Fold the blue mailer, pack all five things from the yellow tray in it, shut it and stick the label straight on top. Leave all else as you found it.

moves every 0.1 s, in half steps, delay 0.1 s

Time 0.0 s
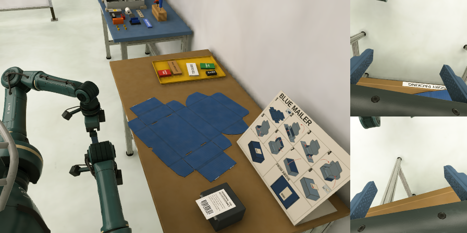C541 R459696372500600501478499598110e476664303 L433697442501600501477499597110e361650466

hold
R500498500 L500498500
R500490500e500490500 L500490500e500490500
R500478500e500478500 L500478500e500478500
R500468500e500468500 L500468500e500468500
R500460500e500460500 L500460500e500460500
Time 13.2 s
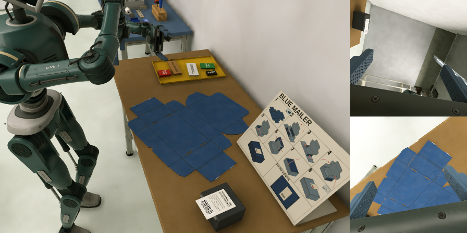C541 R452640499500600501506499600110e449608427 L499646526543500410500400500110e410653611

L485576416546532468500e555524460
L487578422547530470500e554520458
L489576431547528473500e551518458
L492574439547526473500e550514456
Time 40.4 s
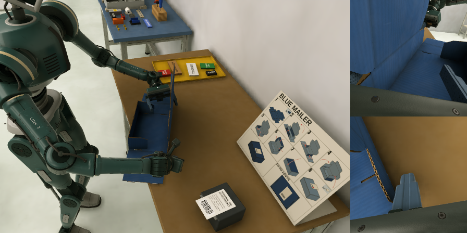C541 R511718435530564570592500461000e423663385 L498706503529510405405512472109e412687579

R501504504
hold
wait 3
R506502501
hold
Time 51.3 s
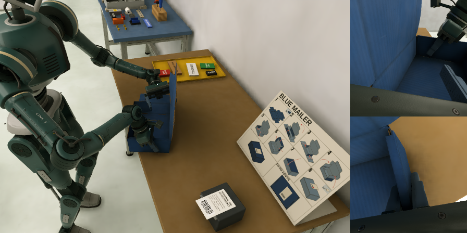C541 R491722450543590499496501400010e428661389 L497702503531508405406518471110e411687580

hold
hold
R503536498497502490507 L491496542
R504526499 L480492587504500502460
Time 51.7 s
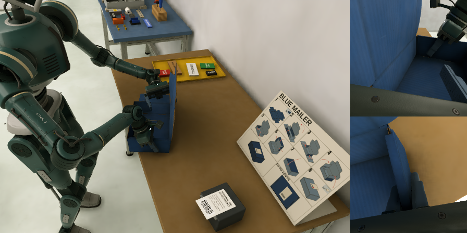C541 R491722450543590499496501400010e428661389 L496701506531508405406518471110e410687582

R506516498 L477492611516498508460
R506508498499504488492e497502500 L484494603527498517460
R506506498 L510508592534498522460
L539522580534496522460
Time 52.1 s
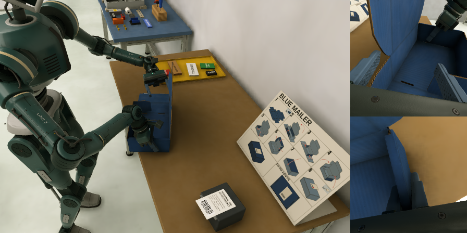C541 R492722450545589499496501400010e428660388 L493700527530527409405513472079e406676598

L567536560534496522460
L582542541534496522460
L593546531534496522460
L586546526534496519460
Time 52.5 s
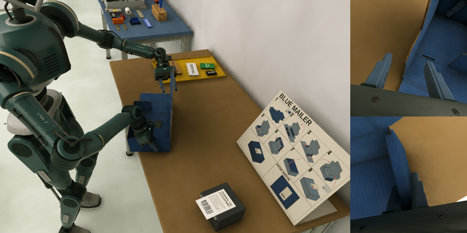C541 R492722450545589499496501400009e428660388 L509708538526552419404504472043e422669594

L565538507526498515460
L534528485517498510465
L509522466
L497518455
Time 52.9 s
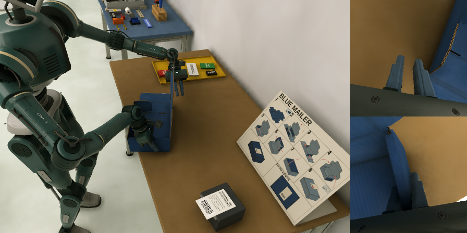C541 R492722450545589499496501400009e428660388 L518714536522564427404500471007e432666585

L491518447
L490516450
L493512463
L496506478
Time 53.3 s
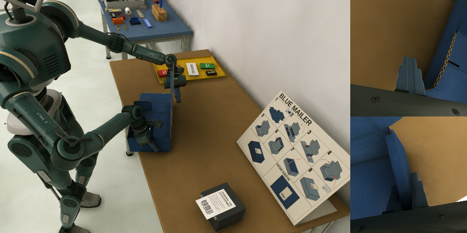C541 R492722450545589499496501400009e428660388 L516717526523564427404500470000e432668583

L497506490
hold
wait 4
L503502500
hold
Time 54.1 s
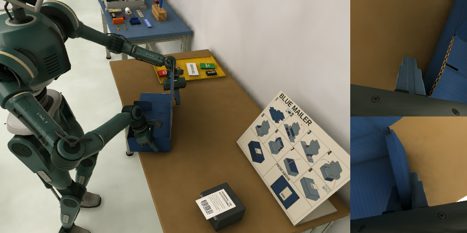C541 R492722450545589499496501400009e428660388 L515718525523564427404500470000e432669583

hold
hold
L469502505
L437502509503500500500
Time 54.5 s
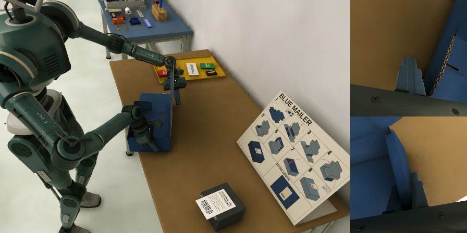C541 R492722450545590499495501400009e428660389 L514718525523564427404500471000e430669584

L418504506519500499500
L420502489535500497500
L425502469546498496500
R502510496 L437502452545494497500
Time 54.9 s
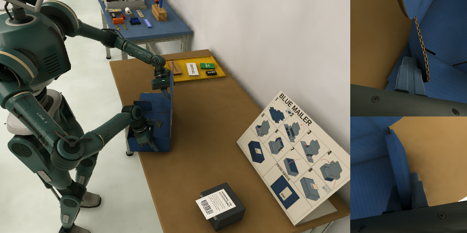C541 R492722450545589500497501400009e428660388 L497718524525578443405509471000e422665596

L458500436525476494500
L477500425501456492500
L499500424488448491500
R502510499496502495500 L518498427486450491500
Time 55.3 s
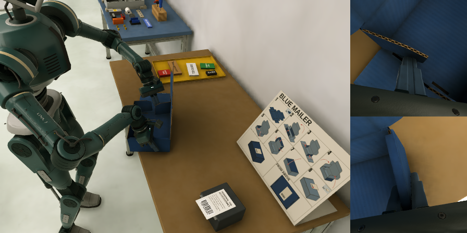C541 R492722450545589499496501400009e428660388 L492718509542580458416516448000e423670591

L532498442490464493500
L536500458494480495500
L537500475498492497500
L531500485
